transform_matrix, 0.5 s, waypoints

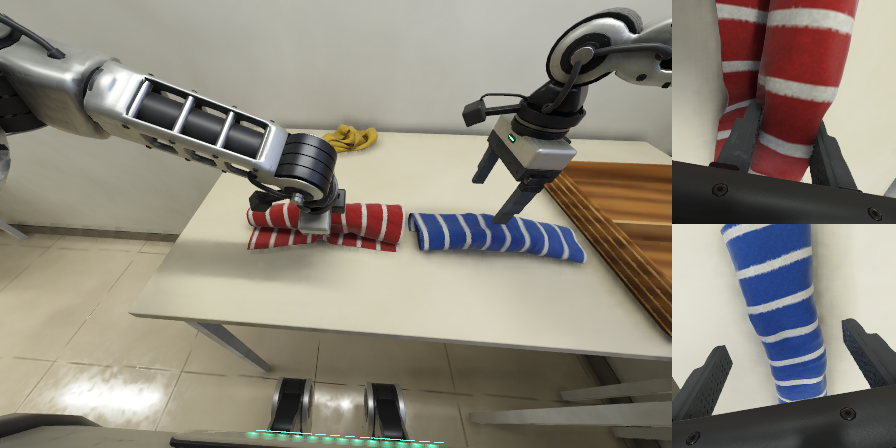R 430 -254 121, 1 0 -100, 100 -2 1, 94. L 433 45 51, 47 -2 -88, 88 -2 47, 38. Base. Head 3 49. Camera 118 4 386, 66 3 -75, 5 -100 0
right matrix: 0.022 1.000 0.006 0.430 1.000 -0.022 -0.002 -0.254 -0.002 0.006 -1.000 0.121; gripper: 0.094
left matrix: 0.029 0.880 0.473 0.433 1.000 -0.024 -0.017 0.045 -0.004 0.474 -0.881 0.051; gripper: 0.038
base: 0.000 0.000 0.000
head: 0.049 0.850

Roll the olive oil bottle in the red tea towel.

left matrix: 0.031 0.713 0.701 0.427 1.000 -0.021 -0.022 0.046 -0.001 0.701 -0.713 0.047; gripper: 0.028
head: 0.050 0.850
